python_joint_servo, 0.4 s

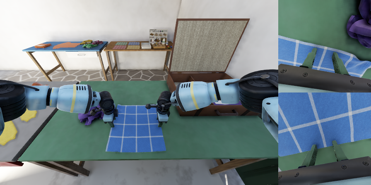R joints 116 22 -127 90 -83 55 -26, 500 -132 827, -1 1 -100, 100 0 -1, 44. L joints 113 30 -120 93 91 -61 -26, 499 171 828, -1 0 -100, 100 3 -1, 45. Torso joints 455. Base. Head 0 41. Camera 168 0 1378, 75 0 -66, 0 -100 0
right.servo_j([2.033, 0.378, -2.214, 1.572, -1.441, 0.959, -0.457])
right.gripper.move(0.044)
left.servo_j([1.964, 0.519, -2.100, 1.618, 1.585, -1.056, -0.460])
left.gripper.move(0.045)
torso.move(0.455)
base.move(0.000, 0.000, 0.000)
head.move(-0.001, 0.722)

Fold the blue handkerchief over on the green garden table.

right.servo_j([1.978, 0.372, -2.201, 1.533, -1.472, 0.953, -0.464])
left.servo_j([1.922, 0.505, -2.105, 1.582, 1.565, -1.032, -0.474])
head.move(-0.001, 0.724)
